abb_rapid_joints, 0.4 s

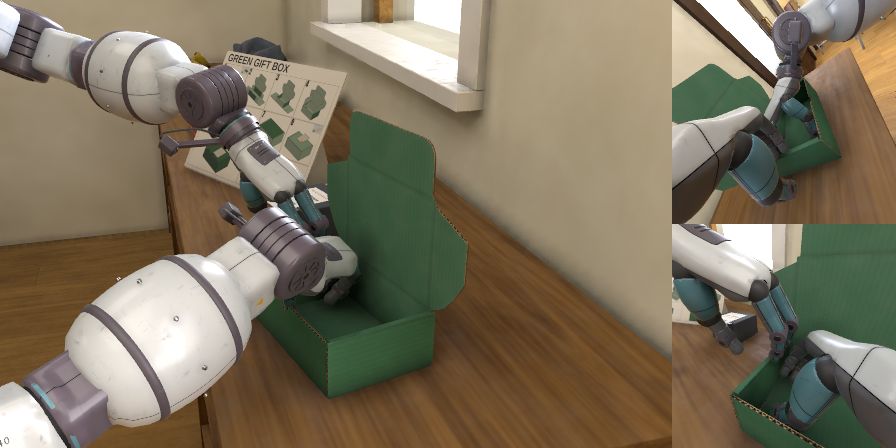R joints 31 12 -25 98 41 -57 10, 650 68 30, -8 53 -85, 92 37 14, 48, tips 21 24 153, 30 93 154, 6 92 154. L joints 62 53 -66 112 55 -42 -10, 640 126 96, 24 1 -97, -45 89 -10, 47, tips 21 -23 153, 30 -93 155, 6 -90 155. Torso joints 514. Base. Camera 407 -845 535, 28 88 -38, 95 -30 -1
T_ROB_R: MoveAbsJ [30.7,12.1,-25.1,98.5,41.4,-56.6,9.6], vmax, fine, tool0;
T_ROB_R: g_MoveTo 47.9;
T_ROB_R: Set_thumb [21.0,24.0,153.0];
T_ROB_R: Set_index [29.8,92.8,154.5];
T_ROB_R: Set_middle [5.8,92.0,154.1];
T_ROB_L: MoveAbsJ [61.9,53.1,-66.0,112.2,54.5,-42.3,-9.8], vmax, fine, tool0;
T_ROB_L: g_MoveTo 47.5;
T_ROB_L: Set_thumb [20.8,-23.5,152.9];
T_ROB_L: Set_index [29.9,-92.6,154.8];
T_ROB_L: Set_middle [6.4,-90.1,154.8];
Set_torso [514.4];
Set_base [0.0,0.0,0.0];

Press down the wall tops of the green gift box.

T_ROB_R: MoveAbsJ [30.9,12.1,-25.2,98.5,41.6,-56.7,9.5], vmax, fine, tool0;
T_ROB_R: g_MoveTo 48.3;
T_ROB_R: Set_thumb [20.9,23.8,153.0];
T_ROB_R: Set_index [29.8,92.8,155.5];
T_ROB_R: Set_middle [5.9,92.1,153.9];
T_ROB_L: MoveAbsJ [62.5,53.2,-65.7,112.8,54.5,-45.0,-8.1], vmax, fine, tool0;
T_ROB_L: g_MoveTo 52.8;
T_ROB_L: Set_thumb [20.9,-23.1,152.7];
T_ROB_L: Set_index [29.9,-91.8,154.6];
T_ROB_L: Set_middle [6.4,-103.9,159.2];
